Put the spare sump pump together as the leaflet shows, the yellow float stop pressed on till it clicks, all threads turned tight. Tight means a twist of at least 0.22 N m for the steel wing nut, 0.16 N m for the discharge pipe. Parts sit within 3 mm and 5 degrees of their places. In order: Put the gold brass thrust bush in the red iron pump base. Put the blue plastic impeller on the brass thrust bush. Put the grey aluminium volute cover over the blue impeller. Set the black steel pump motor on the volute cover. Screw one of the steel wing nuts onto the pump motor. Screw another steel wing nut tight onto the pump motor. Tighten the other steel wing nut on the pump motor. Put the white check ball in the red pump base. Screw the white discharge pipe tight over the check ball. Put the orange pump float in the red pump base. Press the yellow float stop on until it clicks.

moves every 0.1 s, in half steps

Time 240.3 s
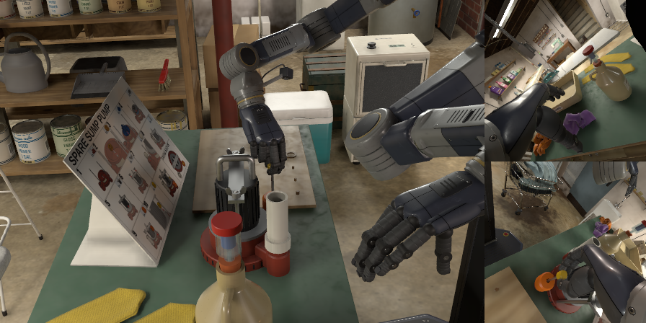C530 R510655513501600500539500408014t515532625i524562626m505560625r490543556l478542551e545606593 L545615385476596487595526516096t515512623i521394624m504394625r487393622l472396602e553609450

Rt500497500i500504500m500504500
Rt500493499i500507499m500508500r500498504l500498504
Rt500494500r500499503l500499503
Ri500503500m501505501r500498507l501498506
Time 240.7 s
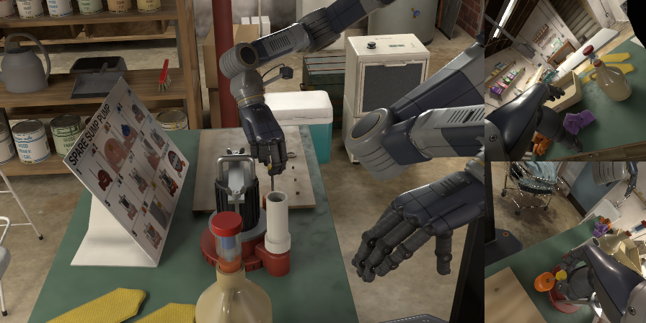C530 R510655513501600500539500408027t515526624i524569625m505567625r490541558l478540553e545606593 L545616385476596487595526516096t515512623i521394624m504394625r487393622l472396602e553609450

Rr500499504l501499503
Rl500500502
Rr500500502l500500502
hold
Rr500500502
Rr500500502l500500502
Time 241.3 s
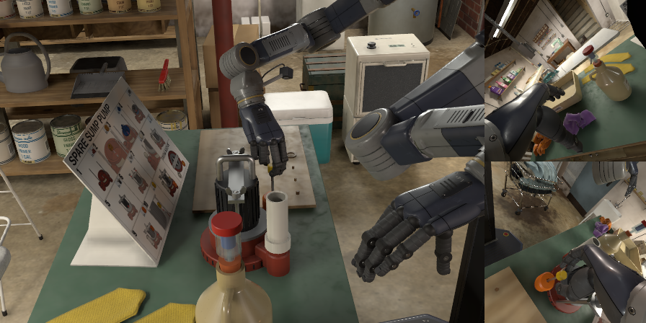C530 R510655513501600500539500408030t515524624i524569626m506569626r490540564l478539558e545606593 L545616385476596487595526516096t515512623i521394624m504394625r487393622l472396602e553609450

Rr500500502
R503484501e494488505
R503464501
R502440499
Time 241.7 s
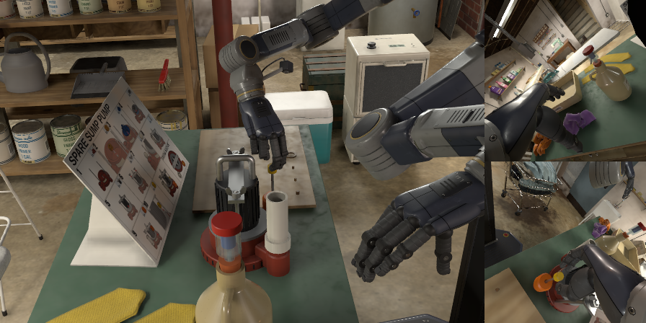C530 R510649513501600500539500408030t515524624i524569626m506569626r490540566l478539560e544604594 L545616385476596487595526516096t515512623i521394624m504394625r487393622l472396602e553609450

R502420499
R507410501e478464510
R516408501t500498500i500502500m500502500e479462512
R539420499t500490500i500510500m500510500e492472515
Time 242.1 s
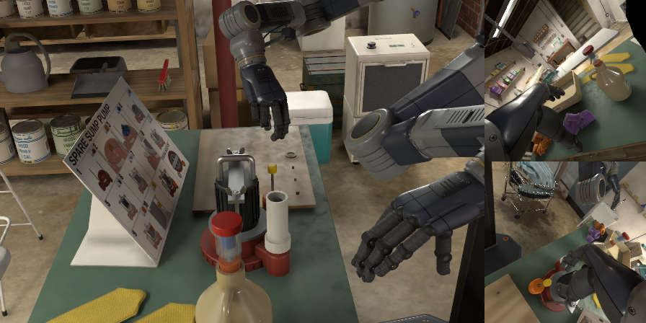C530 R512630513500600500539500408032t515523624i524570626m506570626r490540566l478540560e540597597 L545616385476596487595526516096t515512623i521394624m504394625r487393622l472396602e553609450

R563436496t500486500i500515500m500515500e504484518
R576454496500500500500t500488500e511494519
R579466497
R565478497
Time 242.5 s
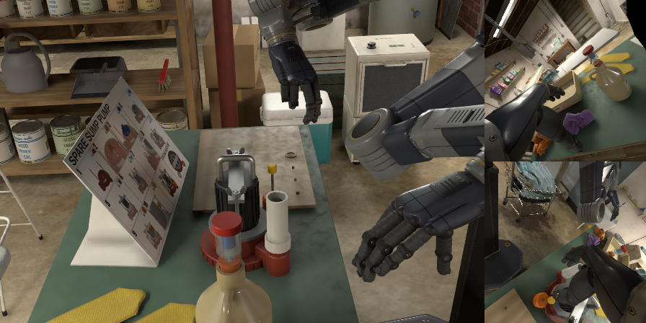C530 R528621512500600501539501408059t515510625i524584626m506584626r490540566l478540560e542595600 L545616385476596487595526516096t515512623i521394624m504394625r487393622l472396602e553609450

R546486498
R526492499
hold
hold
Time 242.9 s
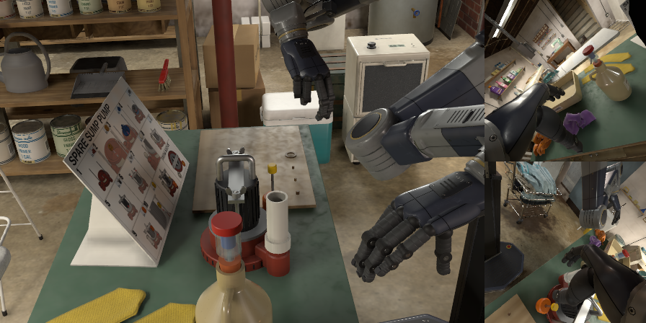C530 R532620512500600501539500408060t515510625i524584626m506584626r490540566l478540560e543596601 L545616385476596487595526516096t515512623i521394624m504394625r487393622l472396602e553609450

hold
hold
hold
hold
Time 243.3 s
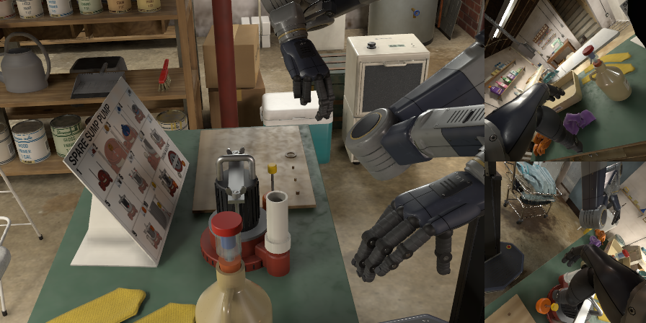C530 R532620512500600501539500408060t515510625i524584626m506584626r490540566l478540560e543596601 L545616385476596487595526516096t515512623i521394624m504394625r487393622l472396602e553609450

hold
hold
hold
